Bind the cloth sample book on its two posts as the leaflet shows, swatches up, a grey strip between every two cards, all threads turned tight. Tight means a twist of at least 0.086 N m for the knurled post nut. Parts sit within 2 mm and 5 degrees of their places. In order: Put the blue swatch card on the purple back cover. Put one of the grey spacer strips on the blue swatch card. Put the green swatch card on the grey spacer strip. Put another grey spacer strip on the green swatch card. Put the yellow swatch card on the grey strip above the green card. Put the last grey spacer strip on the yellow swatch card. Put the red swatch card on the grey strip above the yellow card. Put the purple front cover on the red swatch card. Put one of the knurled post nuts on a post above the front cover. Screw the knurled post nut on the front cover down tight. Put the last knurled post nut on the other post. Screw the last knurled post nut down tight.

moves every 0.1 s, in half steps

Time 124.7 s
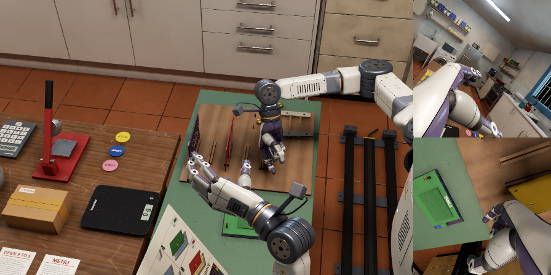C545 R540799516531545416479589540043t515507620i515587622m506544575r490541566l479539560e613751556 L497707434481510598593534515096t515512623i521394624m504394625r487393622l472396602e536787357

R541502592565524507500t501510486i501489485
R542508594565524507500t501511491i501490491
R543516595564526506500t501510497i502490497r500500501
R546522599562526507500t500505498i501496498m500500499r499500500l500500499
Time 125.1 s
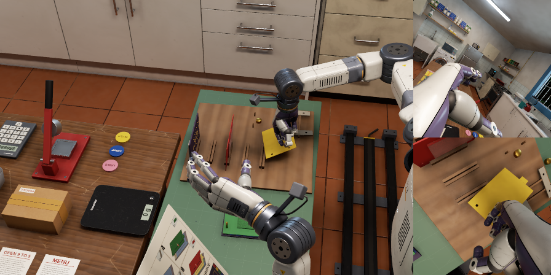C545 R548802536514580442486560579023t516521607i516574608m506544574r490541566l479539560e627740558 L497707434481510598593534515096t515512623i521394624m504394625r487393622l472396602e536787357

R549530597565524507500t500508498i501492497m500500497r500500498l500500497
R550536591564522506500t500499500i500498500m500499500r500499500l501500500
R549540585560522506500t500499501m500500501r500500501
R543538575552520506500t500498501i500500501l500500501
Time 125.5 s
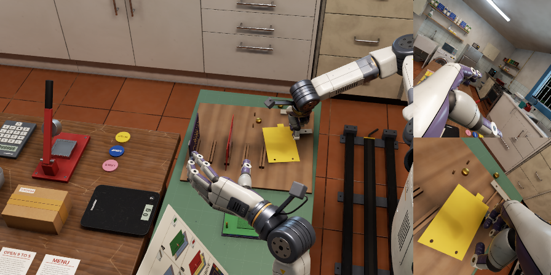C545 R557809557503598480499520598017t517524606i517569607m506543574r490540565l479539559e635734558 L497707434481510598593534515096t515512623i521394624m504394625r487393622l472396602e536787357

R533530555540514504500t501507498i501493497m500500498r500501498l500500498
R521522534525510503500t500502499i500498499m499500500r500500499l500500499
R509512515513504502500t501500500i500502501m500500501r500500501l500500501
Rt500497501i499504502
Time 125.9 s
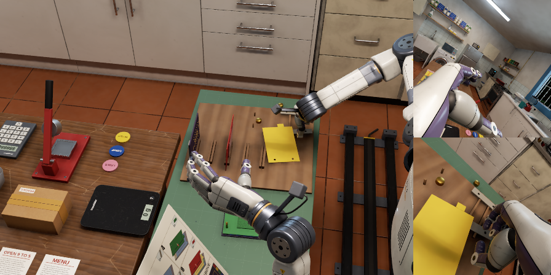C545 R562814566500600501506499600013t517527605i518566606m506543574r490540565l479539559e635734558 L497707434480511598593534515096t515512623i521394624m504394625r487393622l472396602e536787357

R502502499r500500501l500500501
hold
R500500500
Rt504502502i500504502m500500501
Rt525515503i499521508m499499515r500499505l501500501
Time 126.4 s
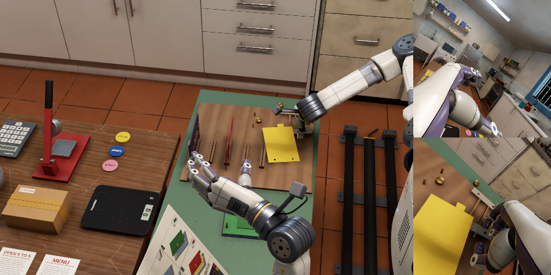C545 R562814566500600501506499600016t518525606i517569608m506544575r490540566l478539560e635734558 L497707434480511598593534515096t515512623i521394624m504394625r487393622l472396602e536787357

Rt544533496i502548506m497529545r498509534l500501516
Rt545551482i504564491m497582544r494551554l492522540
Rt524558469i510552483m499602515r492596532l482563537
Rt496552468i509528483m501579487r493595498l481578512
